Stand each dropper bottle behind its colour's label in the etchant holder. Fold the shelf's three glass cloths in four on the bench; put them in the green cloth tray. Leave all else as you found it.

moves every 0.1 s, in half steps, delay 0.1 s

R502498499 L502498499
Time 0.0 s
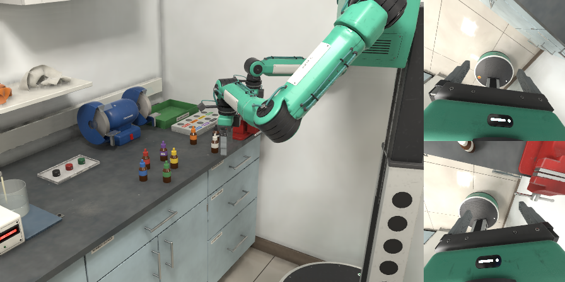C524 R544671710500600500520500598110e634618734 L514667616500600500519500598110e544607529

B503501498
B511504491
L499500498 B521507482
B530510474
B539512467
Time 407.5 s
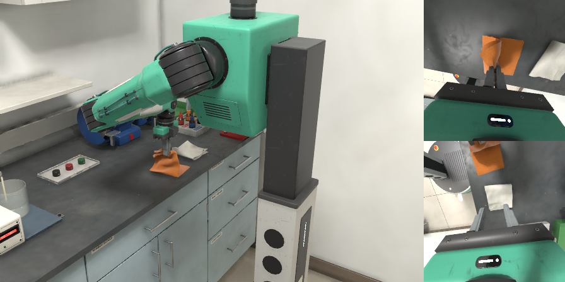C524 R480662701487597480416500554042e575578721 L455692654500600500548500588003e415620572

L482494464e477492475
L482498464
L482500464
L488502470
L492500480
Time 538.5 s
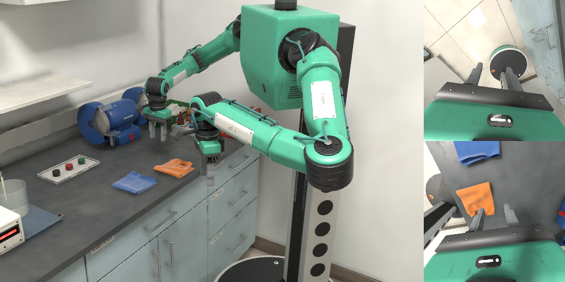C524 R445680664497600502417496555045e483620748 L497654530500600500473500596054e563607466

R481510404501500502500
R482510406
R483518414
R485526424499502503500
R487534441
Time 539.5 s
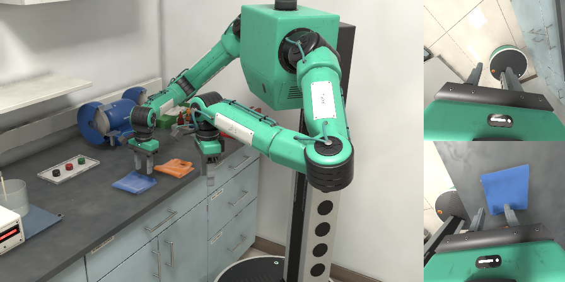C524 R436697625496600503418495556045e471640710 L498654530500600500473500596054e563607466

R497512493
hold
hold
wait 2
R501498504
hold
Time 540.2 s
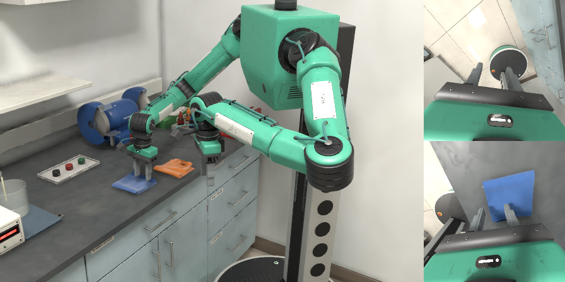C524 R435700622495600503418495556045e471642708 L498654530500600500473500596054e563607466

R501498504
hold
hold
hold
R501508502500500500503
R500518504500500500504
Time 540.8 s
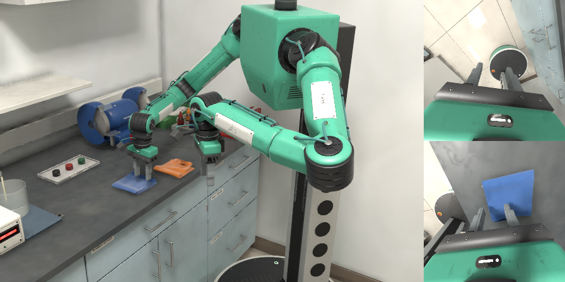C524 R435700623495600503418495556045e471642708 L498654530500600500473500596054e563607466

R500528504
R500532504e500502496
R501528504
R500520504500500500500
R501516502
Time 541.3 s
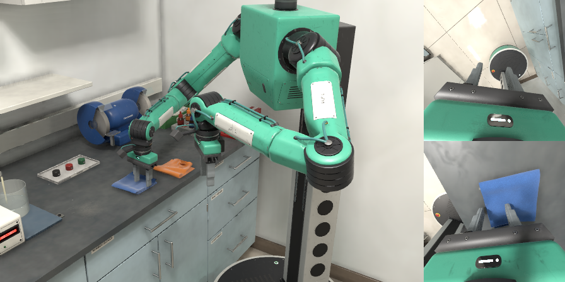C524 R435708623496600503418495556049e472642708 L498654530500600500473500596054e563607466

R503514501
R503512501
R503508501
hold
hold
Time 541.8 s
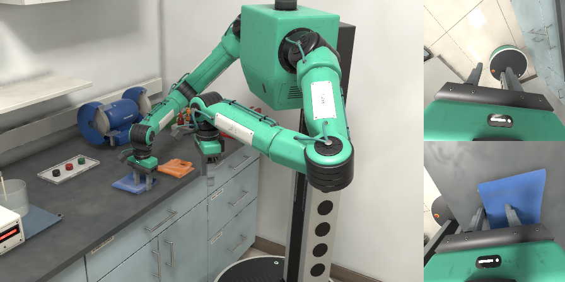C524 R435711623496600503417495556049e473644707 L498654530500600500473500596054e563607466

R499502503500500500495
R498502505500500500490
R498502505
R498502505500500500494
R496502506
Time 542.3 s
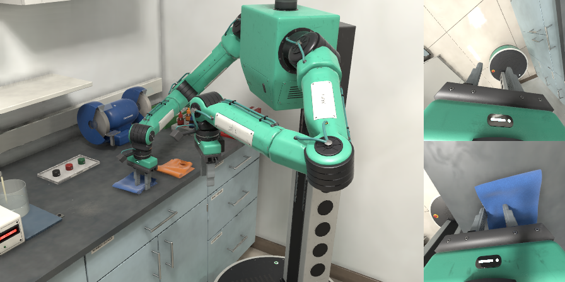C524 R434711624495600503417494556039e473643707 L498654530500600500473500596054e563607466

R498502505501500502495
R496502506
R498502505501500502494
R496502506
R496502506503500503495
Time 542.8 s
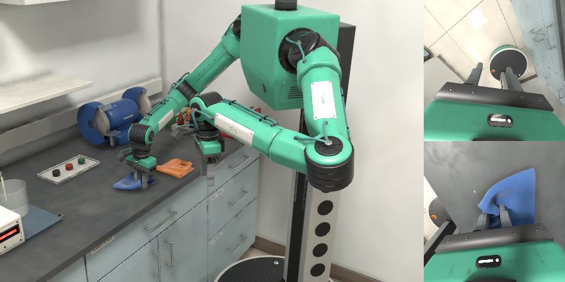C524 R433711625493600504418492556023e473643707 L498654530500600500473500596054e563607466

R497502508
R498504505501500504494
R496504506502500506500
R496504506504500505500
R498504505503500503500
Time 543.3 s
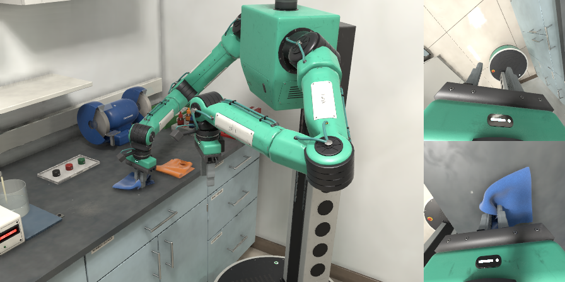C524 R432711625490599506418488556014e472643707 L498654530500600500473500596054e563607466

hold
hold
R505502502500500500493
R508502499500500500493
R508502499500500500495
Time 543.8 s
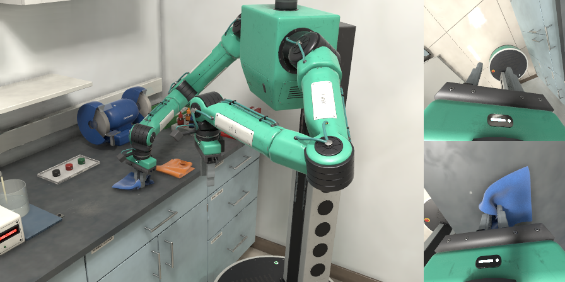C524 R432711626488599508418486555010e472643707 L498654530500600500473500596054e563607466

hold
hold
hold
hold
R501496504499500496500
R498486505495500493500
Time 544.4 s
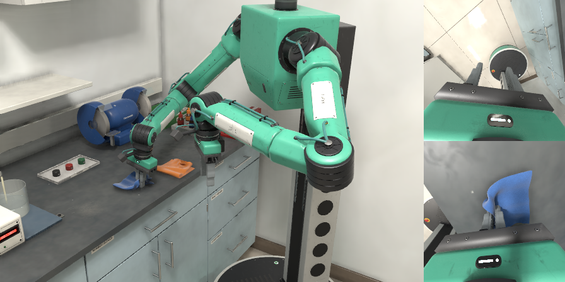C524 R432711625488599508418486555005e472643707 L498654530500600500473500596054e563607466

R490474508494500491500
R487464510494500491490
R487462510493500492500
R487462510493500492500
R489460511494500491500
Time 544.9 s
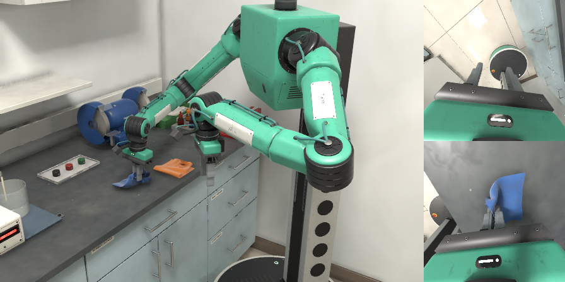C524 R429704627495600503417494556004e471640710 L497654530500600500473500596054e563607466

R489456511497502493500
R487454511
R488452513
R489450515
R489450515
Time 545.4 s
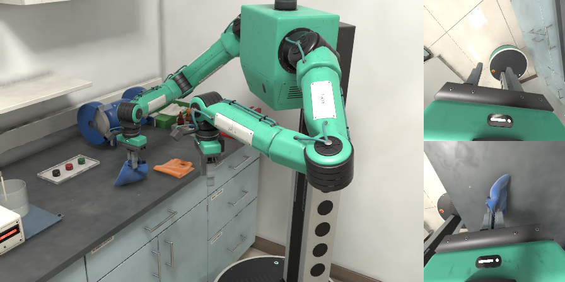C524 R426692630500600500417500556004e468636713 L498654530500600500473500596054e563607466

R488450513
R490454513
R491462510
R495474509
R500486504
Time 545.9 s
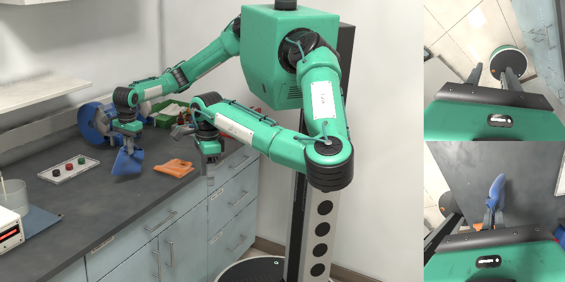C524 R422679633500600500417500556004e465631716 L498654530500600500473500596054e563607466

hold
hold
hold
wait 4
R510494520
R518488540
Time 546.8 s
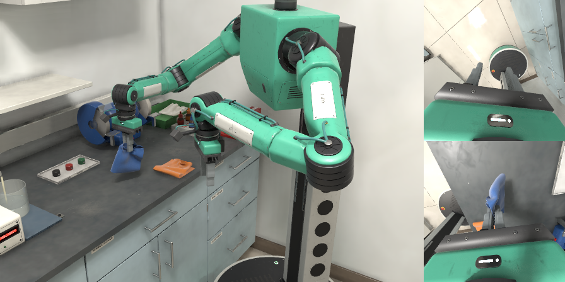C524 R422678633500600500417500556004e465630716 L498654530500600500473500596054e563607466

R526482561
R533480573e525474570
R535478577
R535478577
R535478577
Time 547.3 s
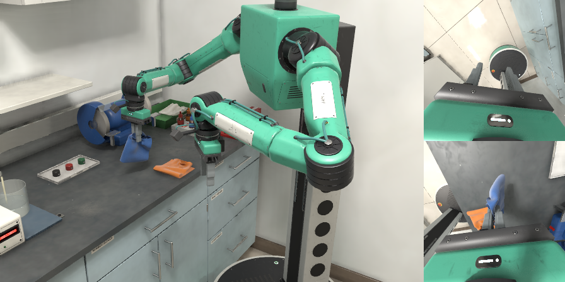C524 R429673650500600500418500557004e471625732 L498654530500600500473500596054e563607466

R535478577
R535478577
R535478577
R535478578
R535478577
